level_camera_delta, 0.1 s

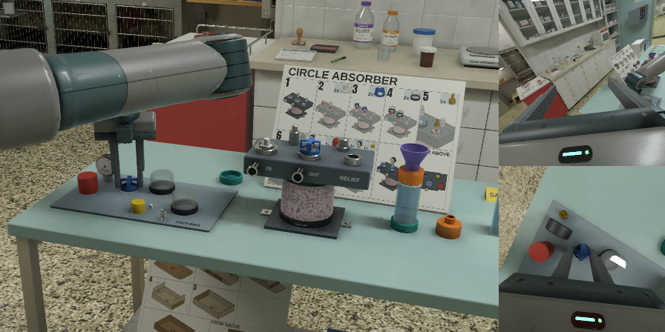R -258 548 1264, -2 99 17, 99 0 12, 39. L -519 132 1316, 81 20 55, 53 17 -83, 128. Base. Camera 575, 1 37 93, 100 -3 0

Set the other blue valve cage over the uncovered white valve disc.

R500495500500500500498 L500500500500500500500 B500500500
